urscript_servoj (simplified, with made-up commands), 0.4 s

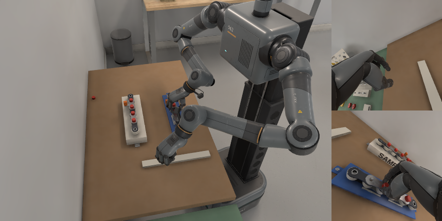R joints 19 52 -82 132 -12 -94 110, 357 -120 59, 4 -1 -100, 93 -36 4, 10, tips 17 33 123, 25 60 124, 6 60 123, -14 43 56. L joints 34 63 -56 120 25 -72 78, 560 200 155, 0 0 -100, -99 -17 -1, 13, tips 16 -26 123, 25 -67 125, 6 -44 75, -13 -40 66. Torso joints 783. Base. Camera 821 765 1012, -30 -66 -69, -90 43 -2
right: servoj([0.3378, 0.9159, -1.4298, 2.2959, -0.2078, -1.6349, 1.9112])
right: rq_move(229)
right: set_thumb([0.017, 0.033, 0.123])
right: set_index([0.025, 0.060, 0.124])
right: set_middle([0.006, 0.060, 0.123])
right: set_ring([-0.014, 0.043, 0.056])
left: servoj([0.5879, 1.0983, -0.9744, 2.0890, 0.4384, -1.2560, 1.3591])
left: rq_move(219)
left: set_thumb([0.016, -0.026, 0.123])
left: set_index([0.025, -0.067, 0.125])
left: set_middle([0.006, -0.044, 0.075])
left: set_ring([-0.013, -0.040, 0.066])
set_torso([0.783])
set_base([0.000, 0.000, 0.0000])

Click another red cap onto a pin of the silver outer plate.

right: servoj([0.3362, 0.9159, -1.4269, 2.3006, -0.2003, -1.6373, 1.9071])
right: rq_move(255)
right: set_thumb([0.020, 0.058, 0.113])
right: set_index([0.024, 0.047, 0.119])
right: set_middle([0.006, 0.048, 0.118])
right: set_ring([-0.013, 0.043, 0.057])
left: servoj([0.5876, 1.1015, -0.9721, 2.0924, 0.4412, -1.2569, 1.3584])
left: set_thumb([0.016, -0.026, 0.124])
left: set_index([0.025, -0.066, 0.125])
left: set_middle([0.006, -0.043, 0.075])
left: set_ring([-0.013, -0.040, 0.067])
set_torso([0.782])
set_base([0.000, 0.000, 0.0003])
